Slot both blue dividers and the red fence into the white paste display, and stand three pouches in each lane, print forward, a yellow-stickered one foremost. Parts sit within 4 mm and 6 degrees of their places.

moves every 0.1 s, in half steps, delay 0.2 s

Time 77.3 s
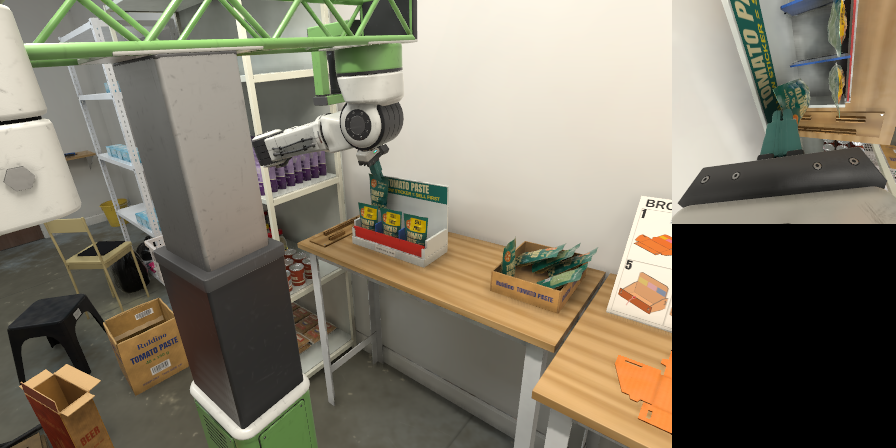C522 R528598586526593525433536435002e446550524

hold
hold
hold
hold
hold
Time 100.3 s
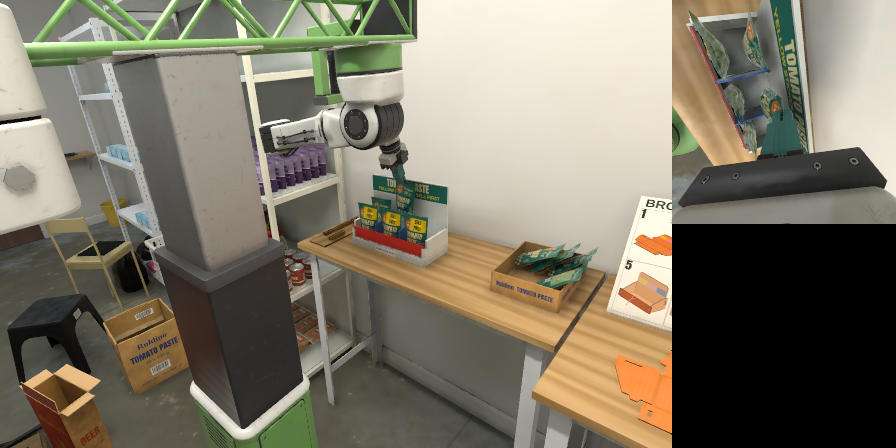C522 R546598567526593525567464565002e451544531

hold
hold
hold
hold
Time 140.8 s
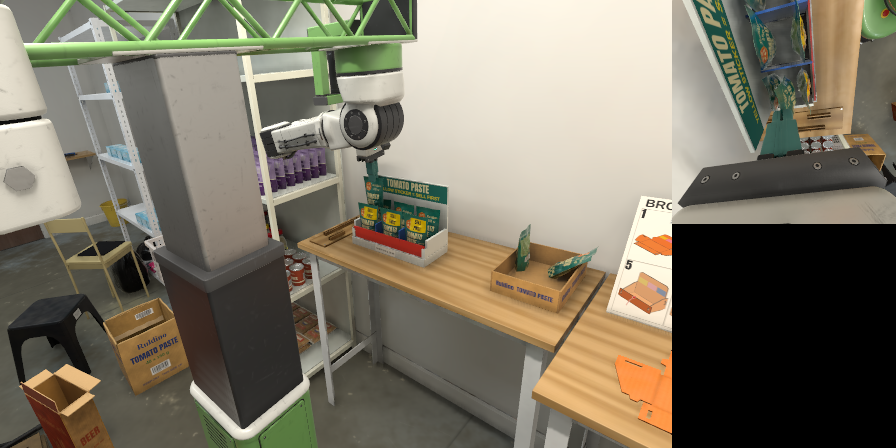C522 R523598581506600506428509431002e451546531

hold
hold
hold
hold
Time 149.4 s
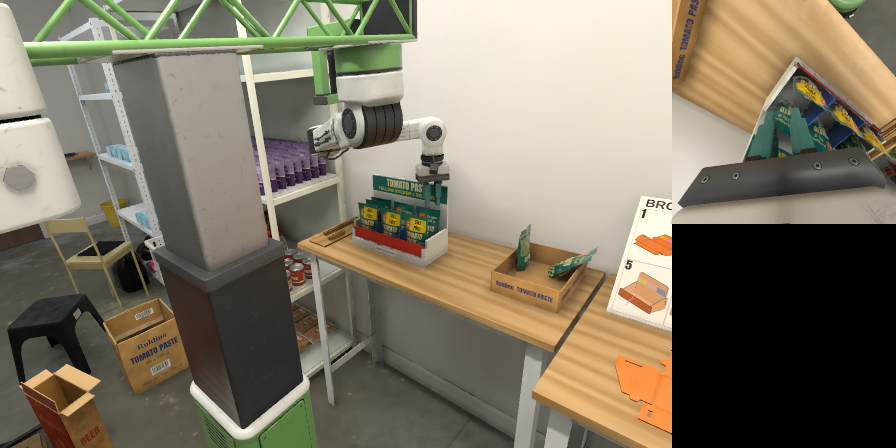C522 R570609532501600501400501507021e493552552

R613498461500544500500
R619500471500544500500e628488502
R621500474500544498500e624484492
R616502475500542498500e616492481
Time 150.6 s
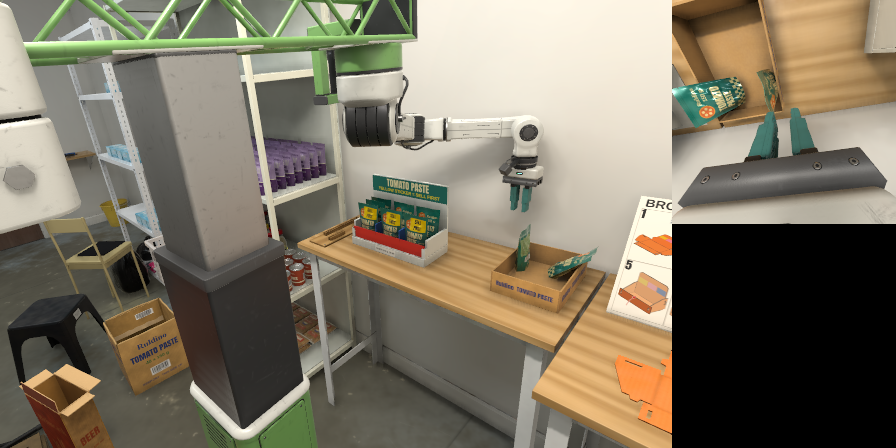C522 R625611516500600500430500572021e549550548

hold
hold
R501506492
R505514481
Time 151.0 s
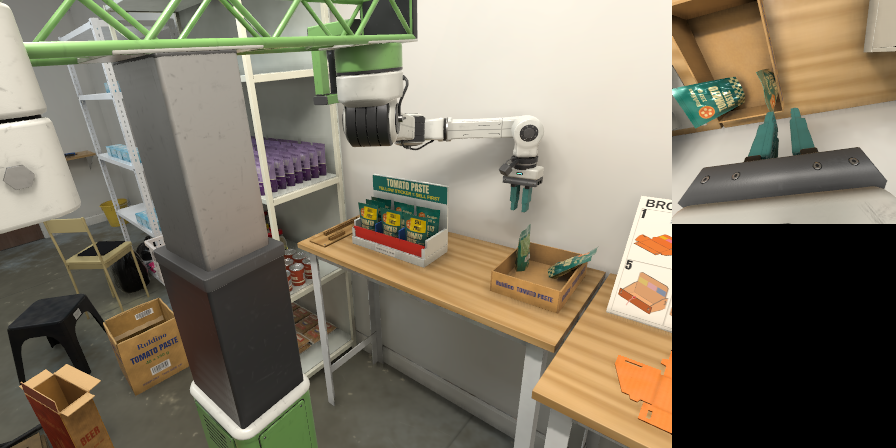C522 R625612516500600500430500572021e549550548

R509526468
R512534462
R509540468
R505542481e512520488
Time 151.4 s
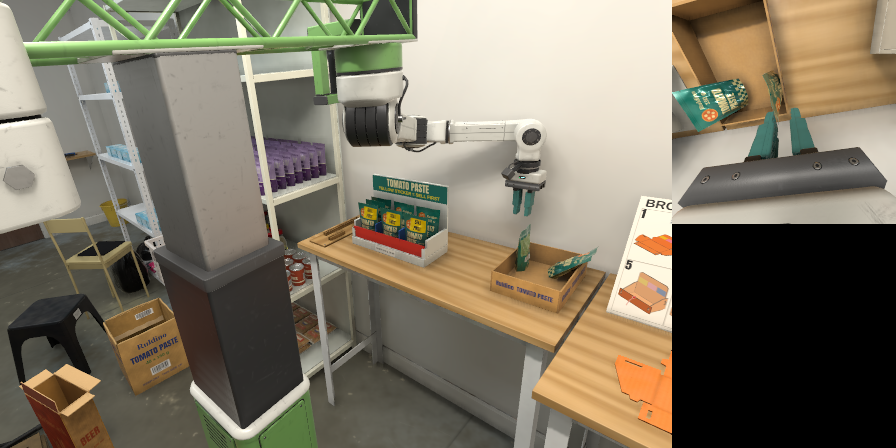C522 R627616511500600500430500572021e553554545

R503542491e503516493
R501538496
R500526500
R498516500
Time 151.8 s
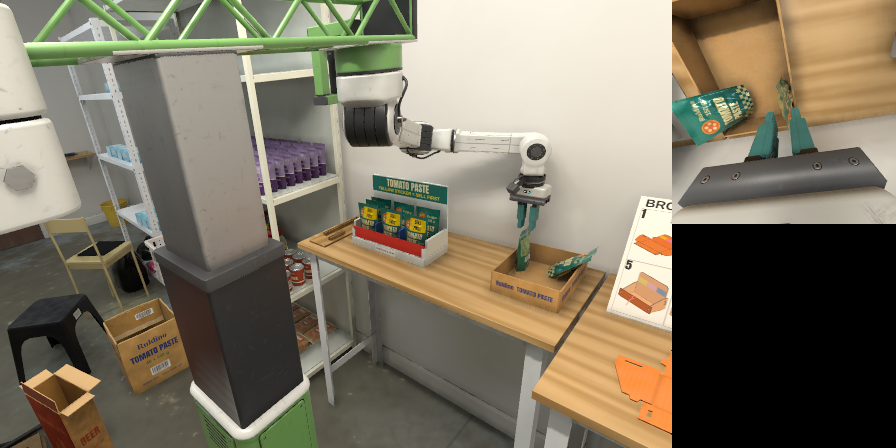C522 R628625507500600500430500572021e554558543

R500508500
hold
hold
hold
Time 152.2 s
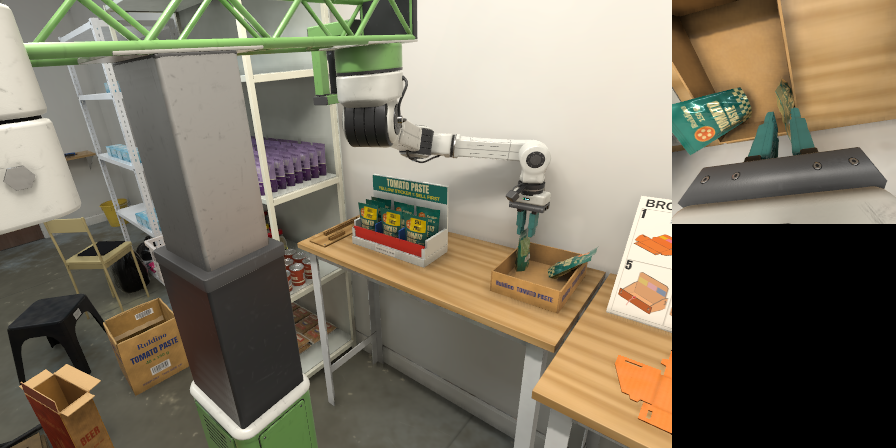C522 R628628507500600500430500572021e554559543

hold
R500498500500500500497
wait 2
R500500500500500500497
hold
R498500498500500500497
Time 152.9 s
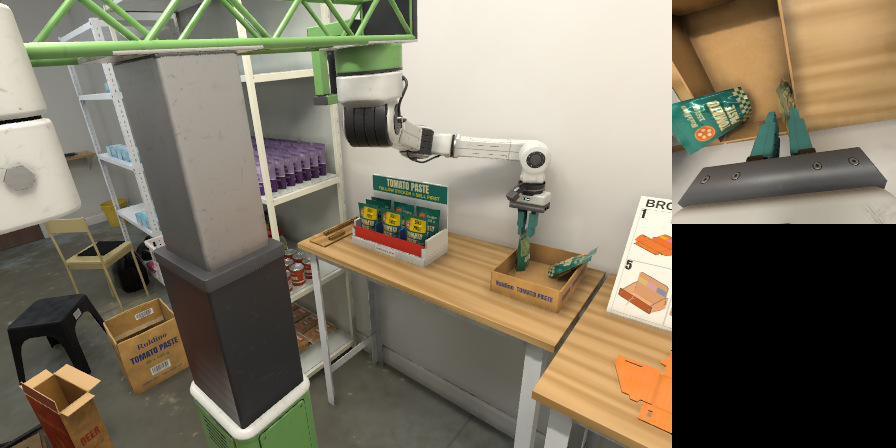C522 R628628507500600500430500572015e554559543

hold
R500500500500500500497
hold
R500498500500500500497
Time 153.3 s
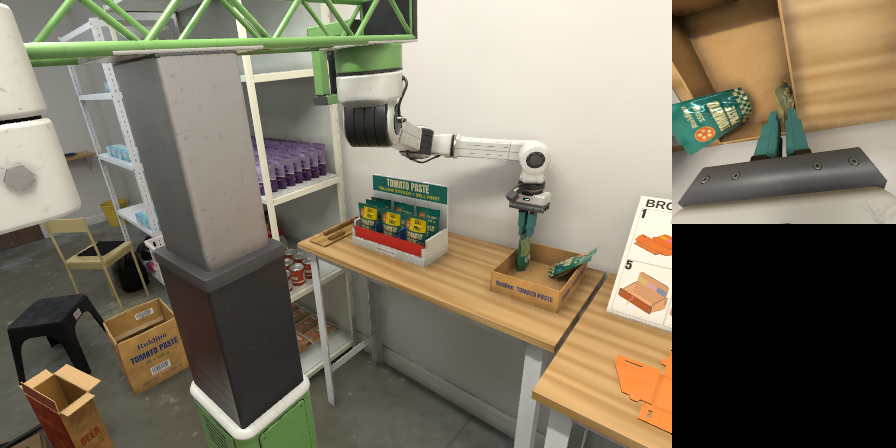C522 R628628507500600500430500572008e554559543

hold
hold
hold
R500490498
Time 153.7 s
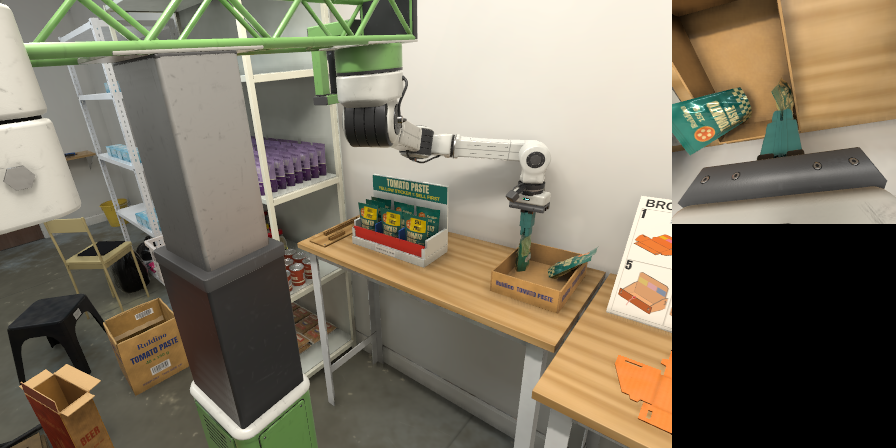C522 R628628507500600500430500572002e554559543

R500478498
R502460498
R500442500500498500500
R496426501500494500500e496460515
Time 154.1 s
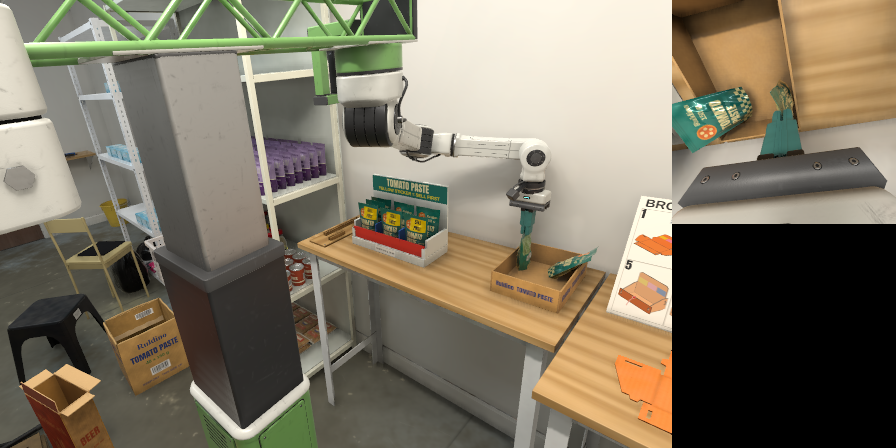C522 R628625507500600500430500572002e554557543

R486420502500490500500e491456518
R469428509500480500500e477466520
R452444516500468500500e457476525
R435460523502456498500
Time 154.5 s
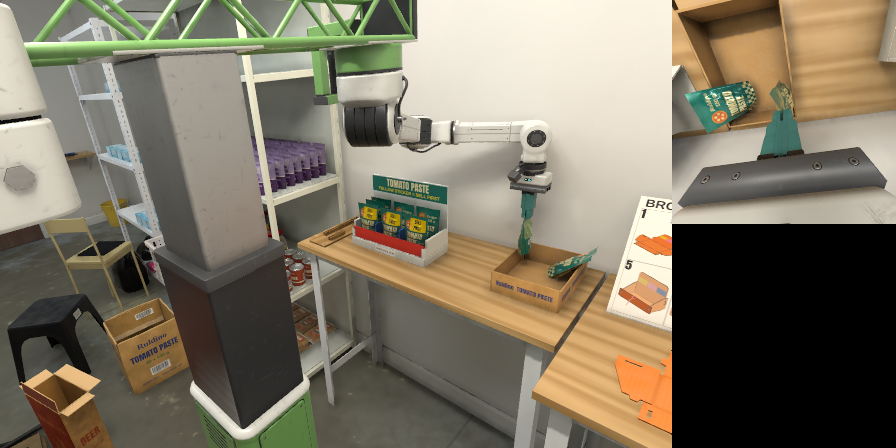C522 R626610507500600500426500568002e552549547

R420472529502446498500
R410480533500442500500
R410484533500440498500
R410484531500440498500e401504516
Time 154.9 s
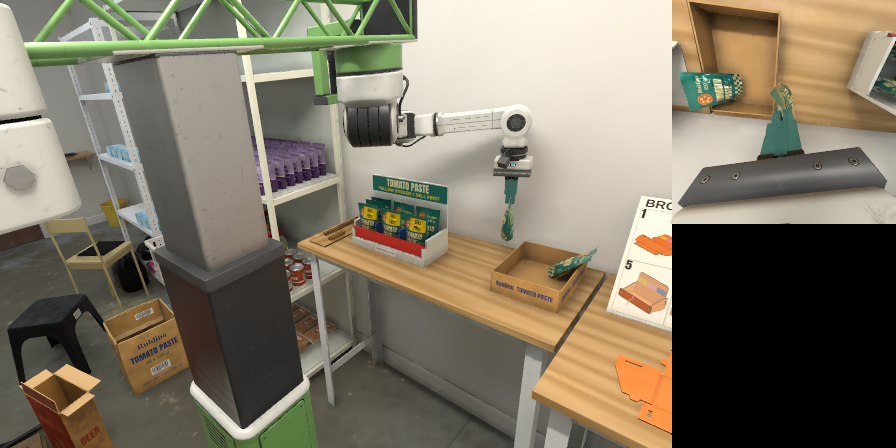C522 R611602513502600501407501538002e535549553

R408484533500440498500e400500510
R408484535500440500500e397504505
R409486539500442498500e394510495
R412488547500448498500e389506490
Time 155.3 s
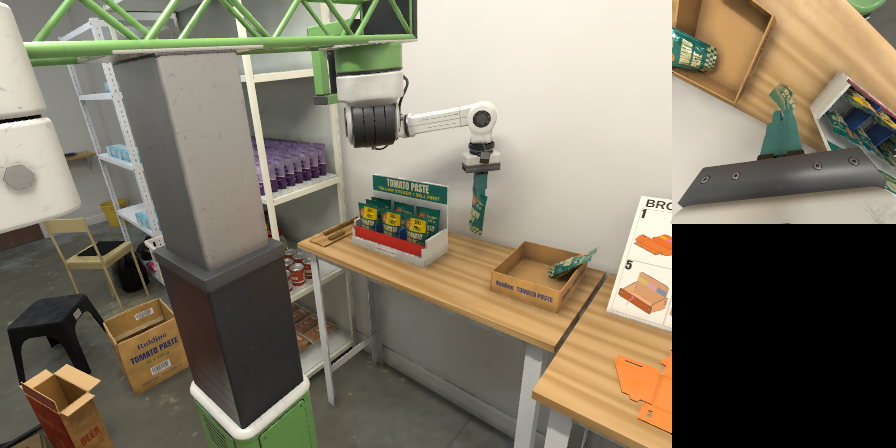C522 R591599520503600502400503493002e513550555

R414492555500454498500e388502482
R415496564502462498500e386500474
R417500572502468498500e389498467
R419502578500472498500
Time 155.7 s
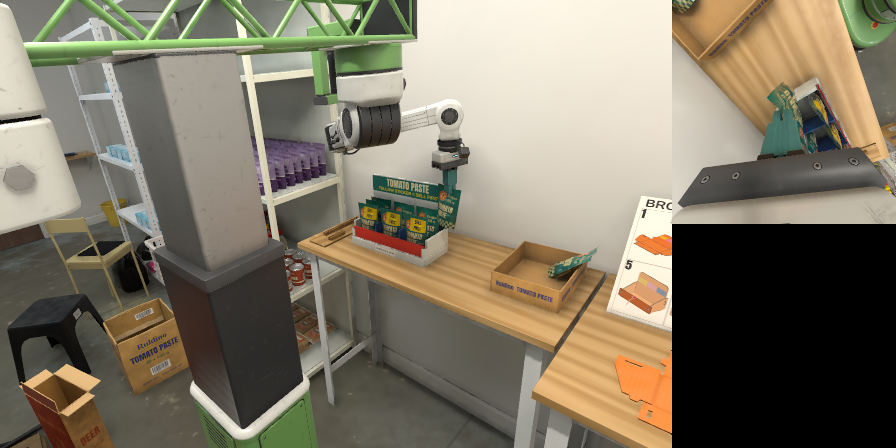C522 R572597531504600503410505457002e488551551

R422502580500474498500
R429502574502478498500
R436502569502482498500e435496464
R446500557502486498500e453492471
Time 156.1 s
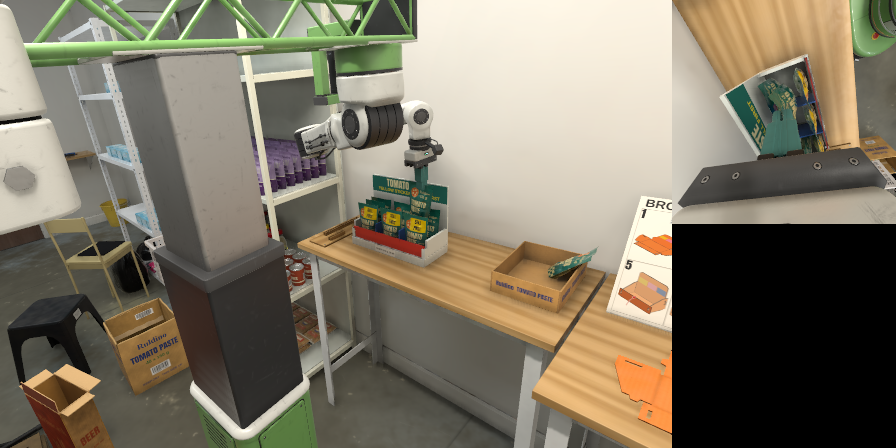C522 R554597548505600504421507439002e468552542

R455500546502490500500e464494477
R469500533502494500500e475498484
R478500524500496500500e486498490
R486498514
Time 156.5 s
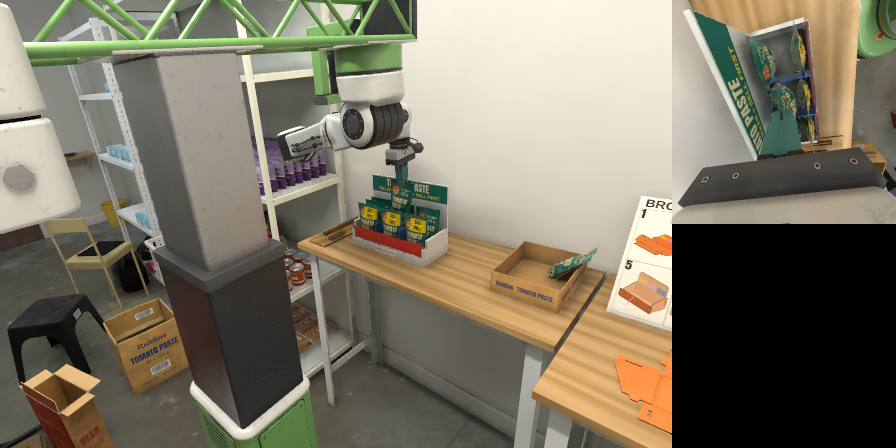C522 R543598559506600506427509432002e460551536

R491498508
hold
hold
hold
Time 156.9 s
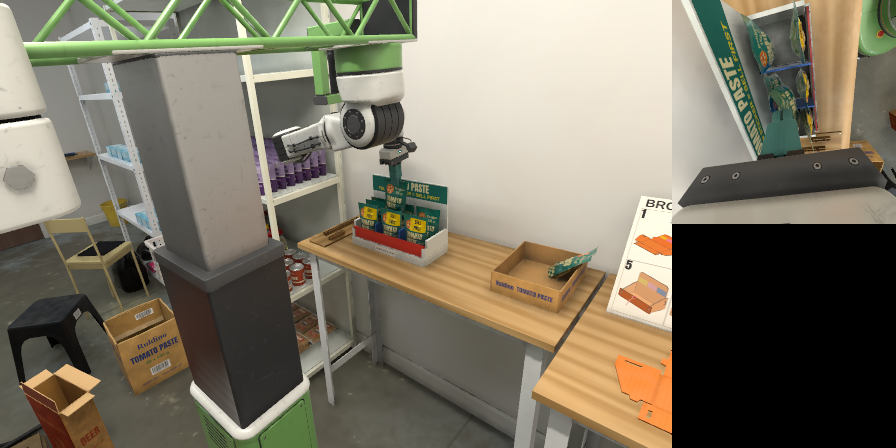C522 R540598562506600506428508431002e458551535

hold
hold
hold
hold
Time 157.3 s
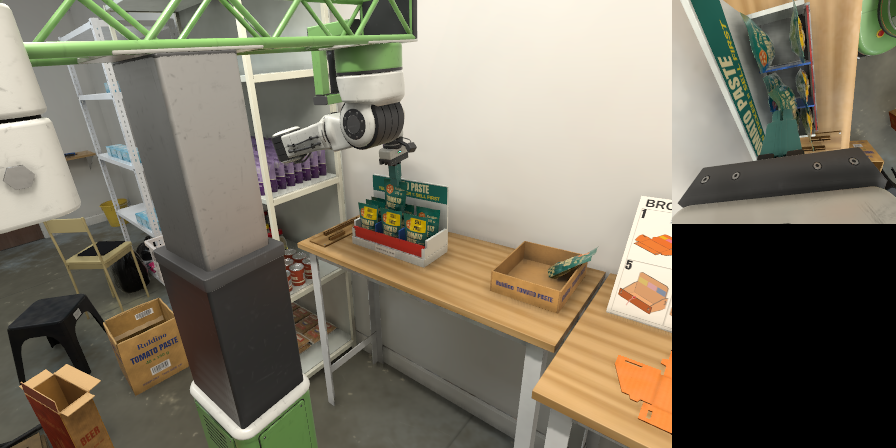C522 R540598562506600506428508431002e458551535

hold
hold
hold
hold
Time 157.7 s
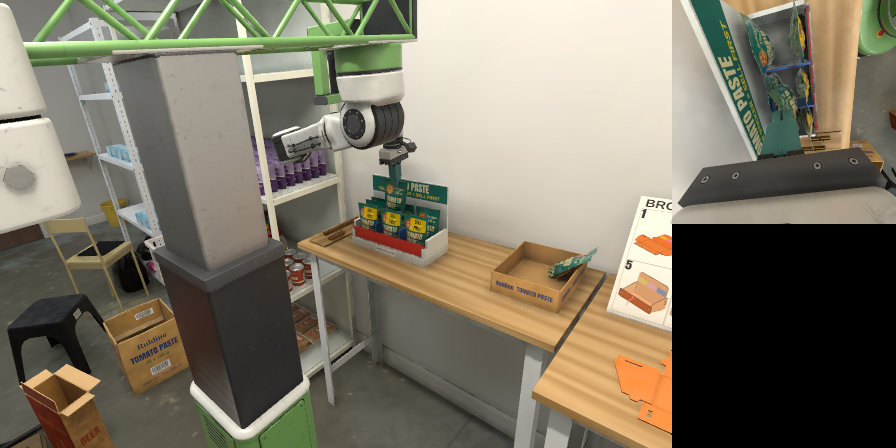C522 R540598562506600506428508431002e458551535

hold
hold
hold
hold
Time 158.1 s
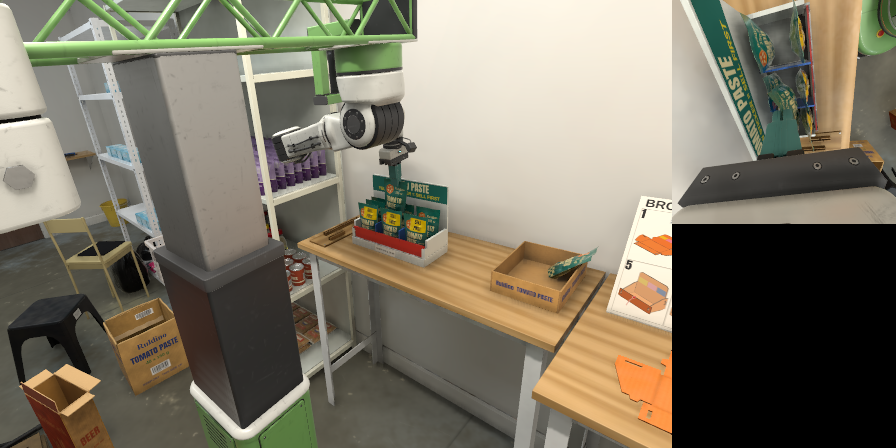C522 R540598562506600506428508431002e458551535

hold
hold
hold
hold
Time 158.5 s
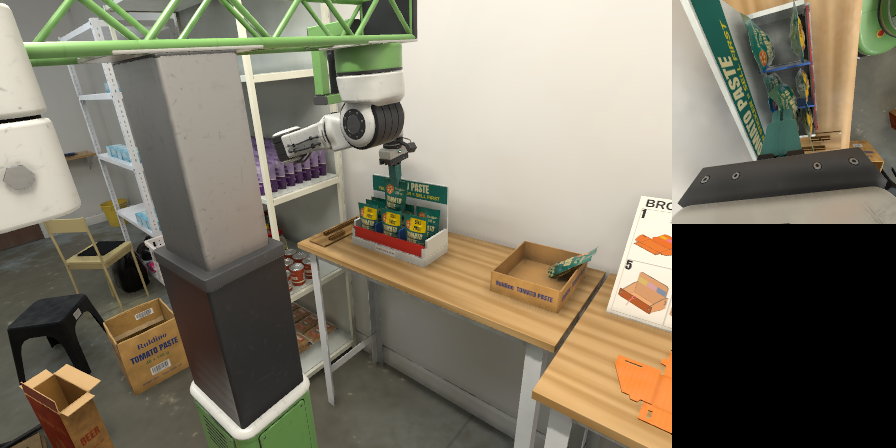C522 R540598562506600506428508431002e458551535

hold
hold
hold
hold
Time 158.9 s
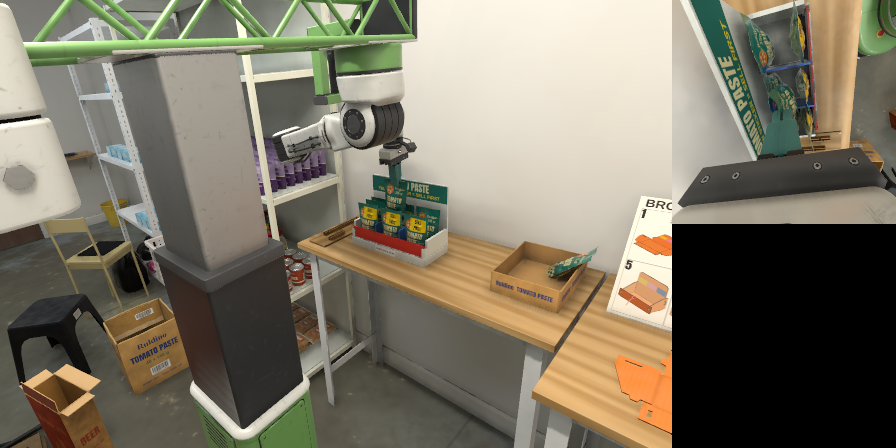C522 R540598562506600506428508431002e458551535

hold
hold
hold
hold
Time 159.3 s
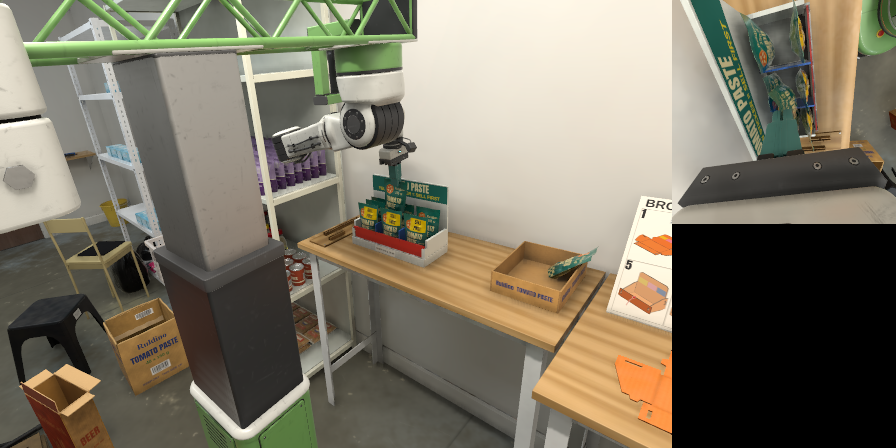C522 R540598562506600506428508431002e458551535

hold
hold
hold
hold
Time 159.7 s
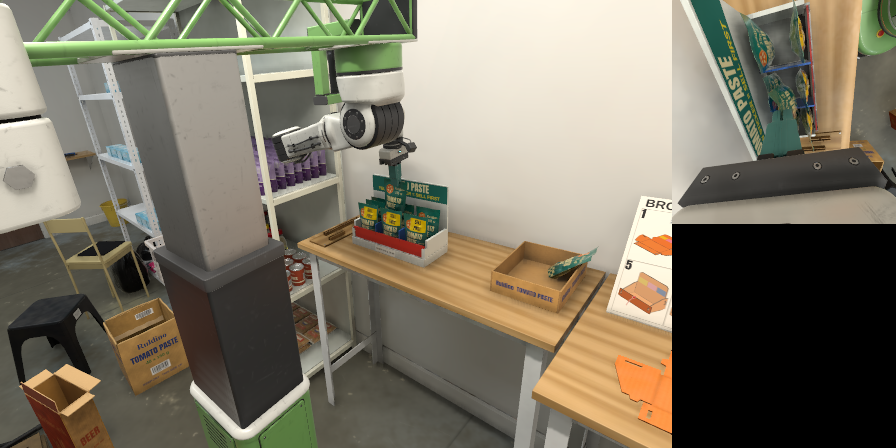C522 R540598562506600506428508431002e458551535

hold
hold
hold
hold
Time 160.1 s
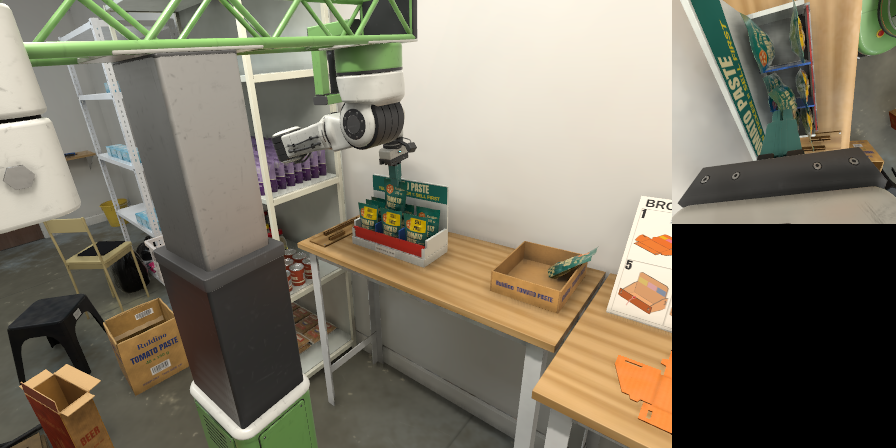C522 R540598562506600506428508431002e458551535

hold
hold
hold
hold
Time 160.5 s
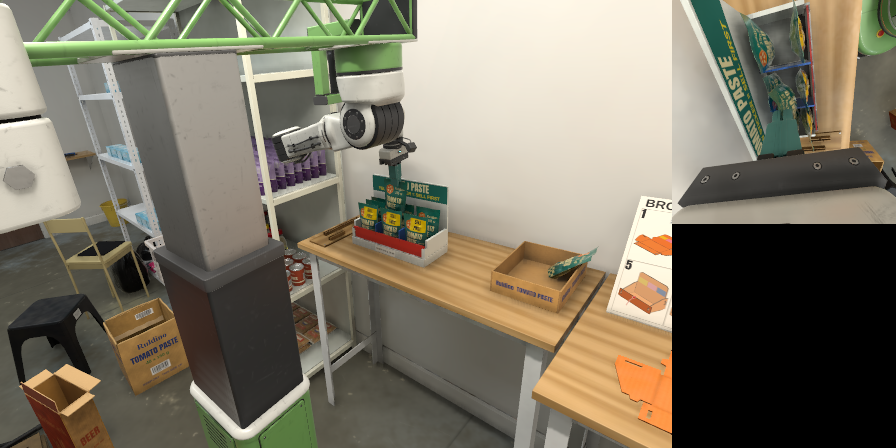C522 R540598562506600506428508431002e458551535

hold
hold
hold
hold
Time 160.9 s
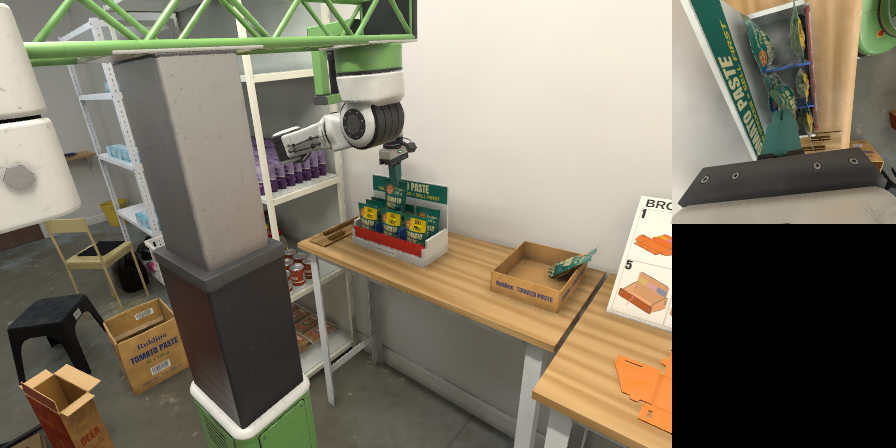C522 R540598562506600506428508431002e458551535

hold
hold
hold
hold
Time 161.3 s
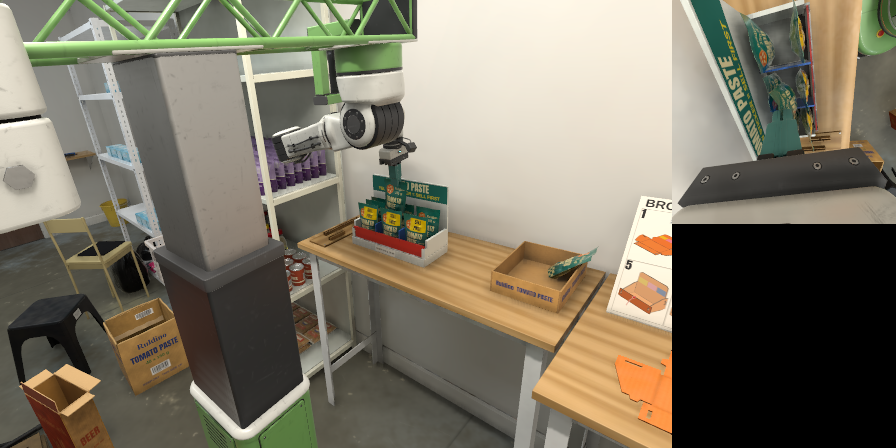C522 R540598562506600506428508431002e458551535

hold
hold
hold
hold
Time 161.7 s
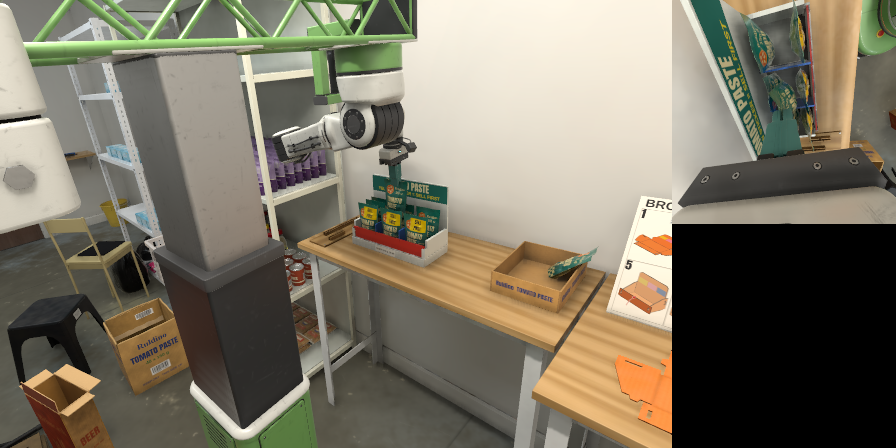C522 R540598562506600506428508431002e458551535

hold
hold
hold
hold
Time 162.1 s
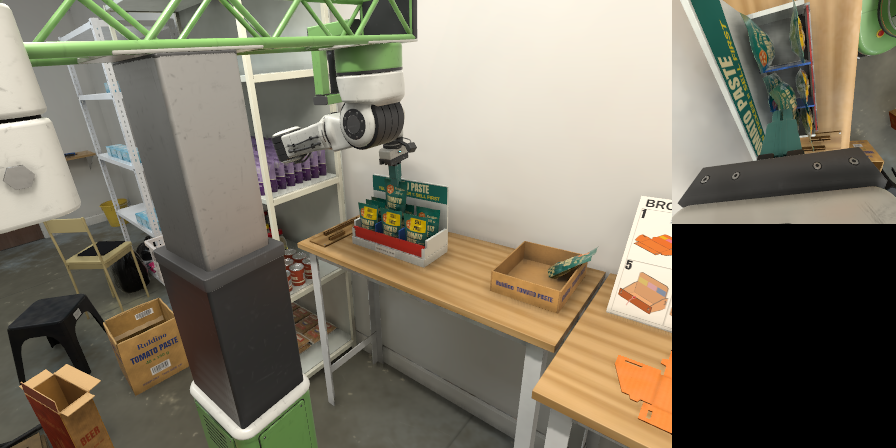C522 R540598562506600506428508431002e458551535

hold
hold
hold
hold
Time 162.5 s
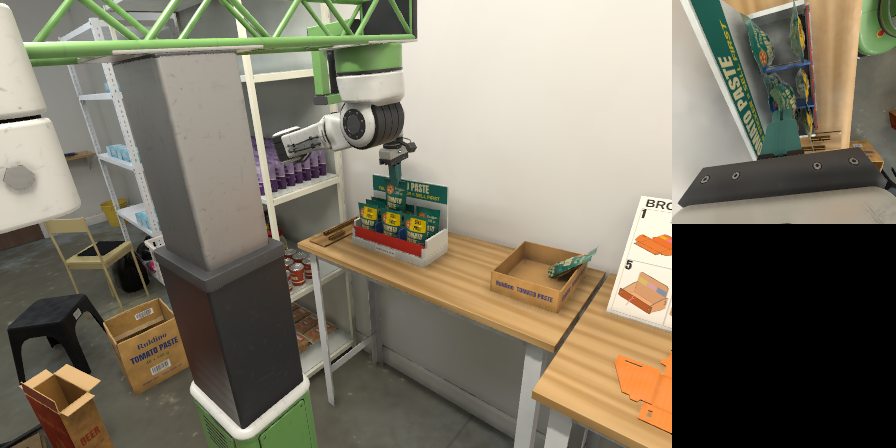C522 R540598562506600506428508431002e458551535

hold
hold
hold
hold
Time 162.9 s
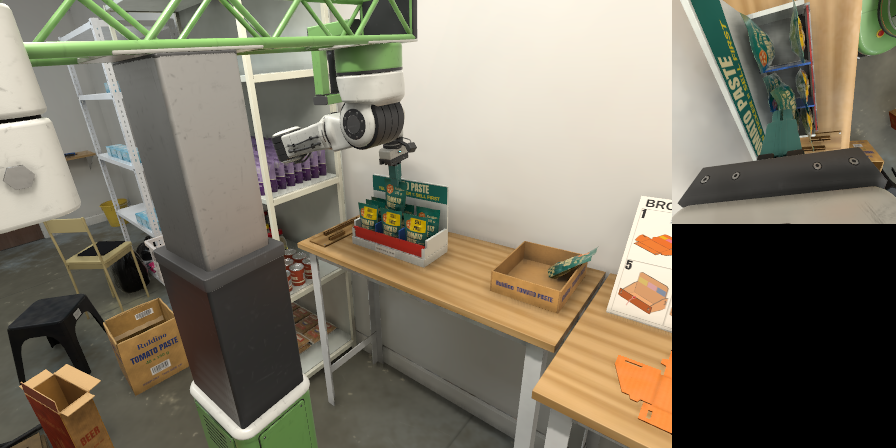C522 R540598562506600506428508431002e458551535

hold
hold
hold
hold
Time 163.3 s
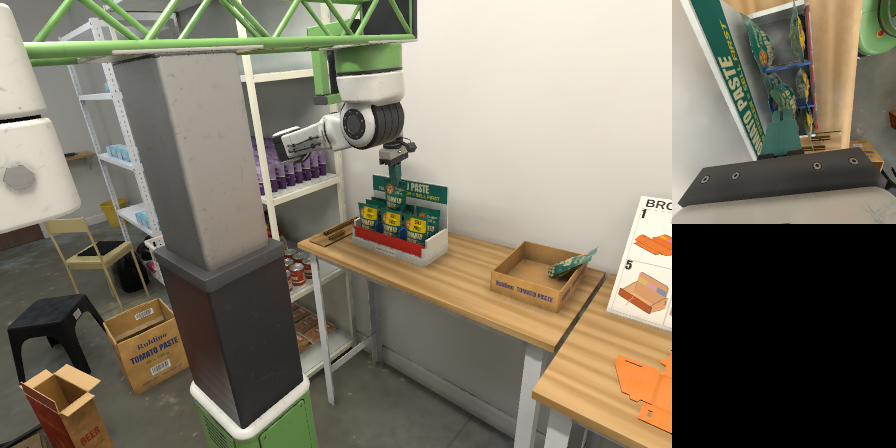C522 R540598562506600506428508431002e458551535

hold
hold
hold
hold
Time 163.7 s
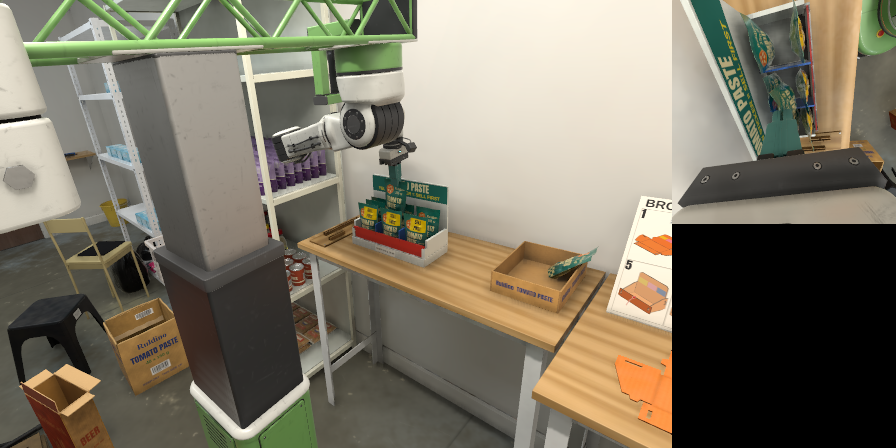C522 R540598562506600506428508431002e458551535

hold
hold
hold
hold
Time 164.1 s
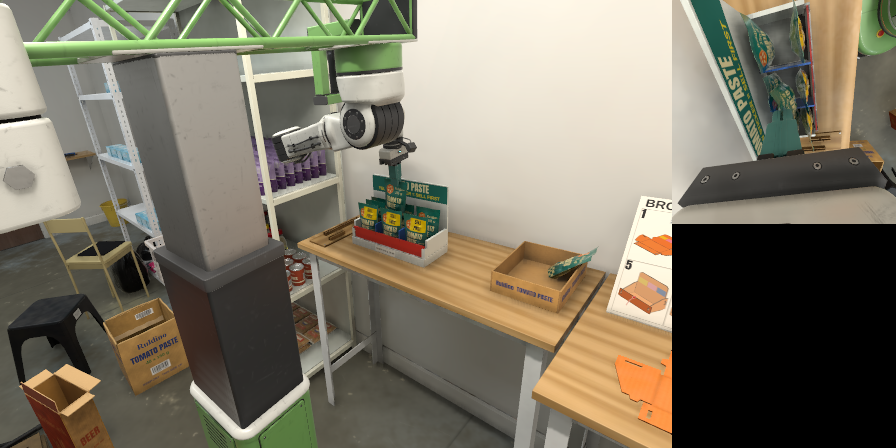C522 R540598562506600506428508431002e458551535

hold
hold
hold
hold
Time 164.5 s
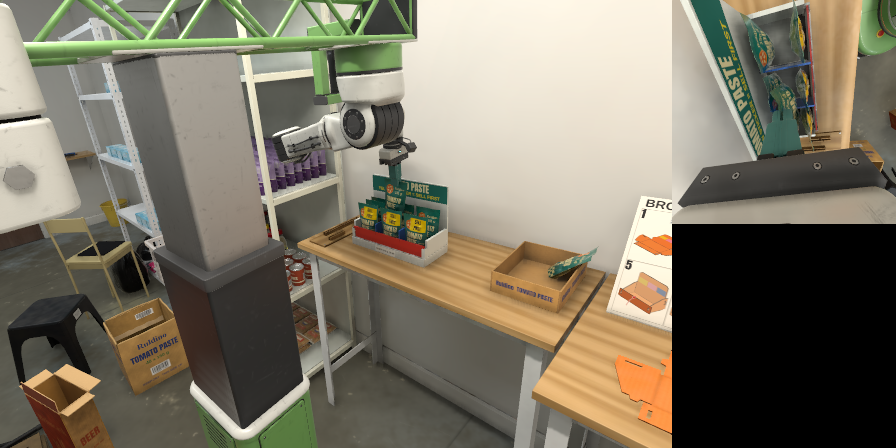C522 R540598562506600506428508431002e458551535

hold
hold
hold
hold
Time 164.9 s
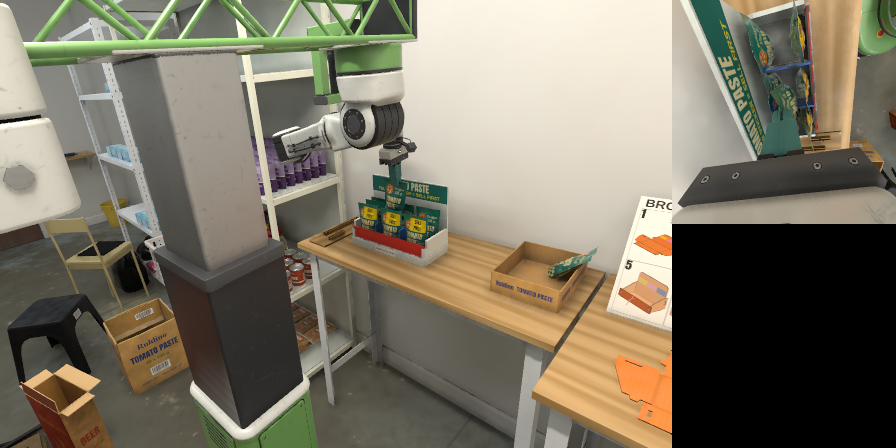C522 R540598562506600506428508431002e458551535

hold
hold
hold
hold
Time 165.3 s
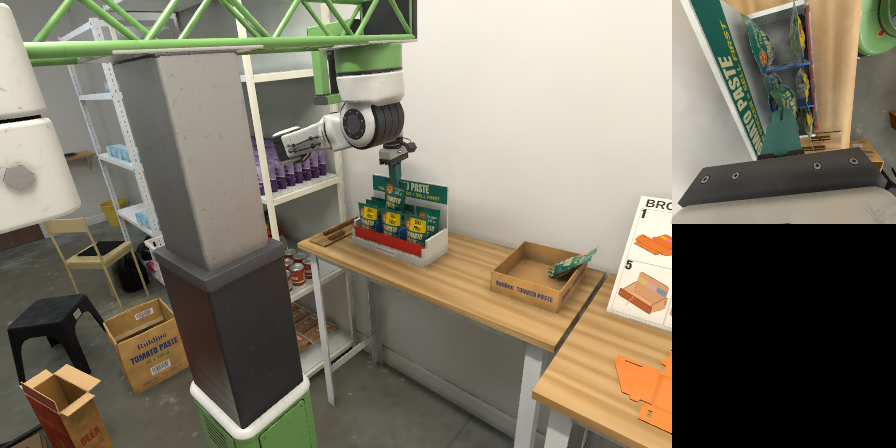C522 R540598562506600506428508431002e458551535

hold
hold
hold
hold
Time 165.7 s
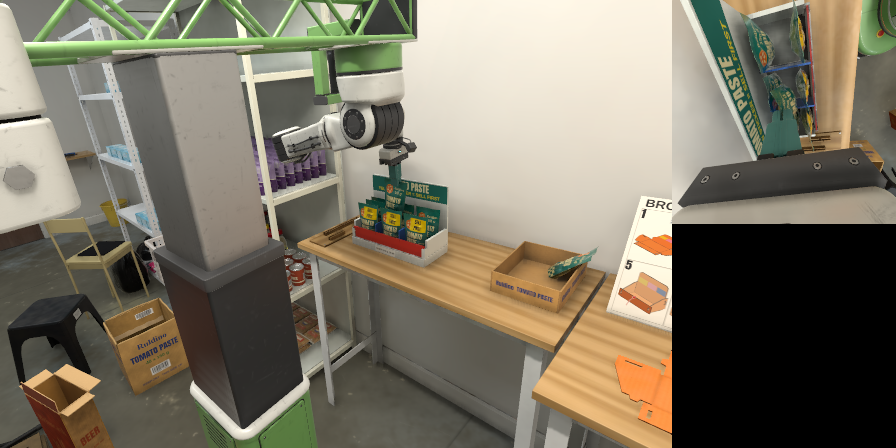C522 R540598562506600506428508431002e458551535

hold
hold
hold
hold
R502514498500502500500
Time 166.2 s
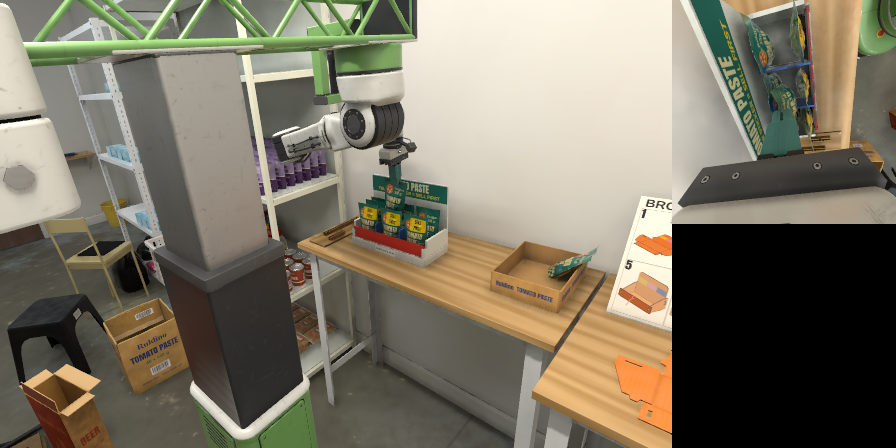C522 R540598562506600506428508431002e458551535

R505534495500508500500
R507560493502512500500
R507578491502512500500e502536488
R507576493500510500500
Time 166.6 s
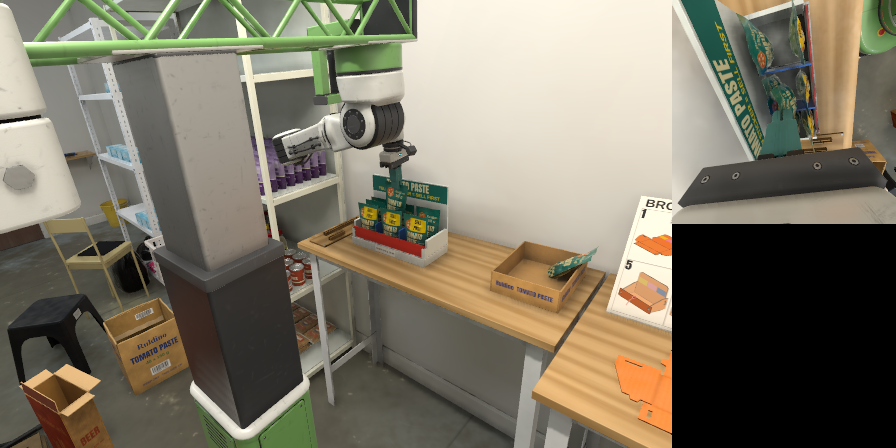C522 R541603562506600506425509434002e459555534

R504564497500506500500
R500542498
R498522500
R495508505500492500500
